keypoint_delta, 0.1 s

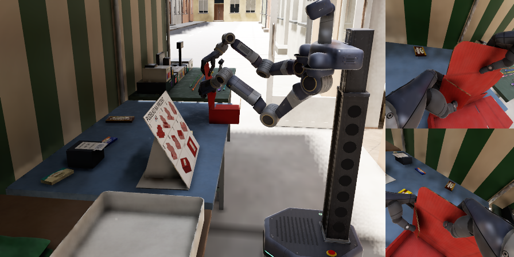R 85 344 2024, -2 97 -26, -100 -2 1, 0, tips 21 44 123, 16 55 125, 4 53 125, -13 51 122, -28 50 109. L 90 421 1938, 23 60 77, 97 -5 -24, 28, tips 15 -25 123, 21 -67 125, 4 -70 125, -13 -69 122, -28 -71 110. Base. Camera 1398, 0 31 95, 100 1 0

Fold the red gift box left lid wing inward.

R500508501501500499501500500t500529485i504480491m501491496r501494497l501498499 L492504506494494507503496502t501497500i500501500m500503500r500505500l500505500 B500500500
